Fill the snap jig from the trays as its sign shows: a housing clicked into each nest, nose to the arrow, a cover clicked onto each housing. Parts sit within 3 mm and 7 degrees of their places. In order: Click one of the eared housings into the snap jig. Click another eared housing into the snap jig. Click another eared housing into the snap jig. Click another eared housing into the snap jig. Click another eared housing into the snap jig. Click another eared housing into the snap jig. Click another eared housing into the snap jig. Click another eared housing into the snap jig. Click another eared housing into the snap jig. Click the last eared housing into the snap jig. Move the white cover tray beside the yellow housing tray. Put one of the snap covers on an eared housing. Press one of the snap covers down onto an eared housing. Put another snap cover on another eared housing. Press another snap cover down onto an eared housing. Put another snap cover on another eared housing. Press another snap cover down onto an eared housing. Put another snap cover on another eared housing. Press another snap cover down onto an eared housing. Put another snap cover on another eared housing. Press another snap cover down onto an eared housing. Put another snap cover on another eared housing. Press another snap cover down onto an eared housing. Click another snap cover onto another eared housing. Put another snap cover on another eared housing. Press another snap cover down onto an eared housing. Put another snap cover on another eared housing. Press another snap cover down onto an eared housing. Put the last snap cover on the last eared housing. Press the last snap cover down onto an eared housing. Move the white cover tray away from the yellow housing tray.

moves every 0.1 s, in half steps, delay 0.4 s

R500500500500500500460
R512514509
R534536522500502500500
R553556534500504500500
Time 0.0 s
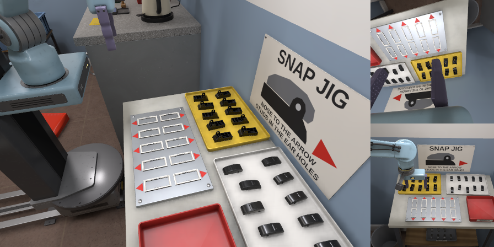C542 R459540370499600500476500597072e395456410

R561566540500506500500
R565570543
R568572543500504500500
R569572545500506500500
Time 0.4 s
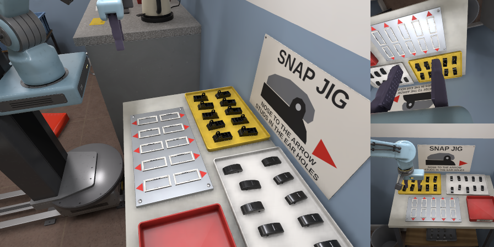C542 R463545373499600500477500597039e398457409

R566570544499506498500
R566572544499506498500
R569574545500504500500
R569572545502504499500
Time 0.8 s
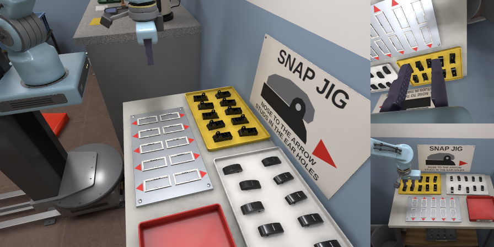C542 R478560382499600500480500598032e413464409

R566572544502506499500
R566570544
R567572546499504498500
R561566540499506498500
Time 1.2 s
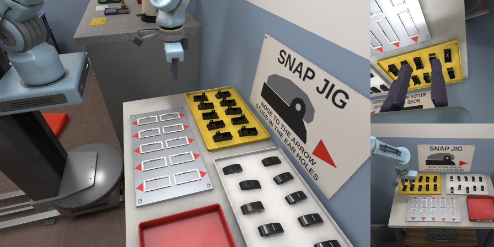C542 R492576392499600500484500599032e428474411

R553556534
R534534522500502500500
R512514509
hold
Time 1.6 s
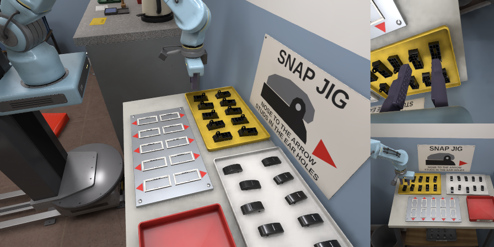C542 R507592402499600500487500599032e443488415

hold
R500502500
R500512500
R500524500
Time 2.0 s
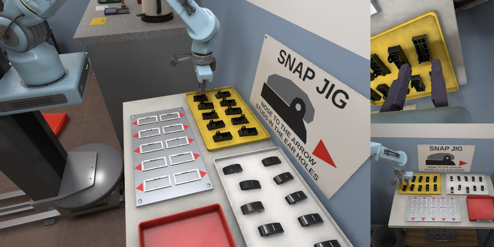C542 R512598405499600500489500599032e449497418

R499532498
R499534498
R499526498
R500516500502502499468
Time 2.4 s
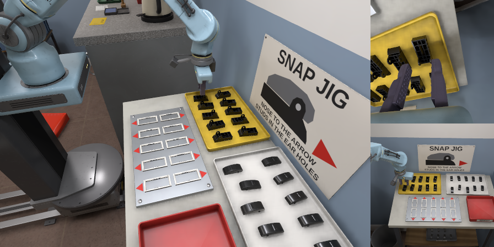C542 R512600405499600500489500599032e450497418

R501508497
R500502496500500500500
R501500497
hold
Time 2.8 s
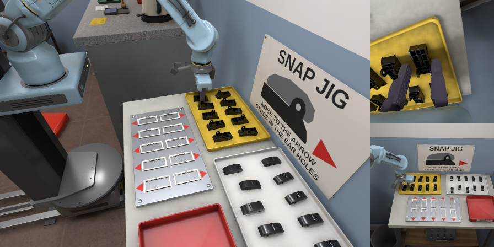C542 R512606405499600500489500599032e452501417

hold
hold
hold
hold
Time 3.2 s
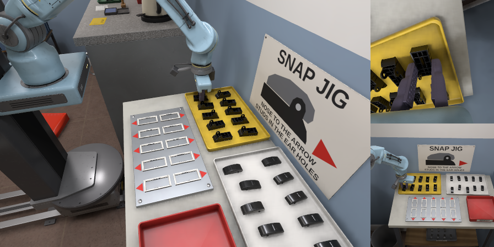C542 R512607405499600500489500599021e452501416

R494474494
R487452487500498500500
R466452467500496500500
R446468448500492500500
R434482437500490500500
R428494431500488500500
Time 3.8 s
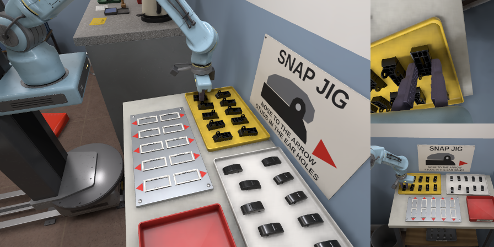C542 R512605404499600500489500599021e451500416

R427504429500488500500
R432508433500490500500
R448520447498492501500
R468528466
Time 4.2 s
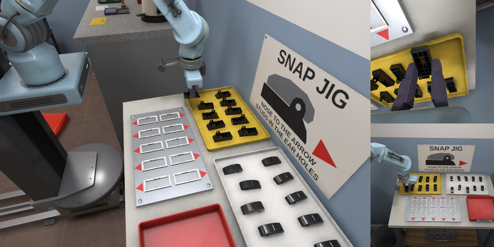C542 R502597394500600500484500599021e444490410

R485522486500498500500
hold
hold
hold
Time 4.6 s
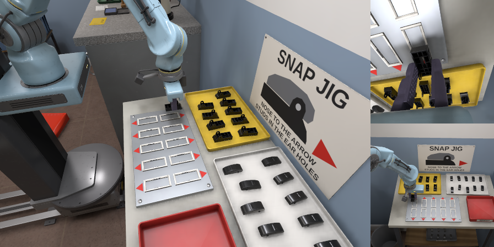C542 R488599381500600500477500597021e438486400

hold
R499510498
R498520497500498500500
R498524497
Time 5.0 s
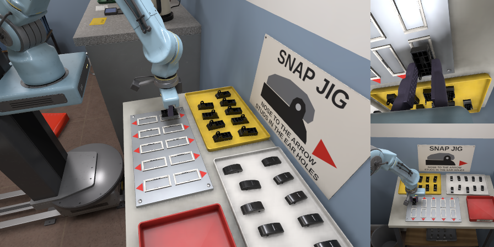C542 R486602379500600500476500597021e438487398

R497520499
R500520500
R498524501
R500524500
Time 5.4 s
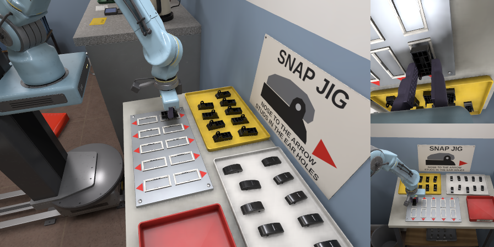C542 R485604378500600500475500597021e439488397

hold
R500512500
R502500499
R502496499
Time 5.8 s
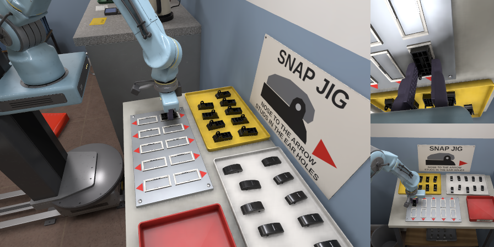C542 R485605379500600500475500597021e439489397

hold
hold
R502498499500500500510
R502500499
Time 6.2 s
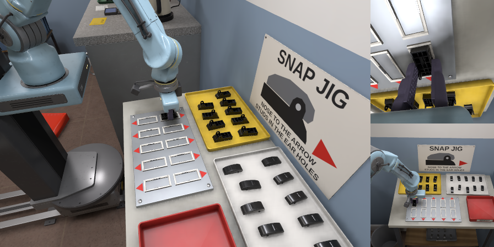C542 R485605379500600500475500597021e439489397

hold
R502500499
R500496500
R501492502
R499480503
R501472506
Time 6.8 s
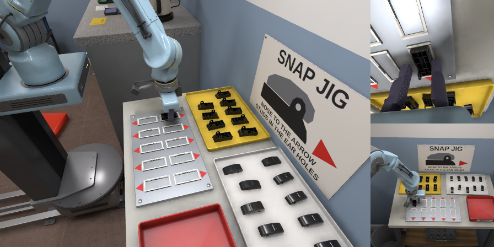C542 R485605379500600500475500597031e439489397

R520474514499502503500
R543482521500506504500
R567490530499508505500
R580494536500510507500
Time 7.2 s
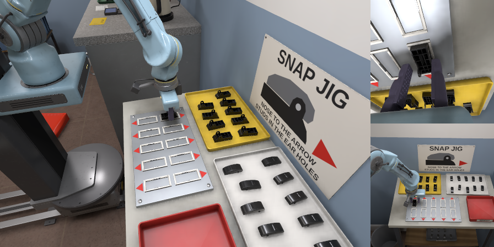C542 R485603379500600500475500597031e438487398

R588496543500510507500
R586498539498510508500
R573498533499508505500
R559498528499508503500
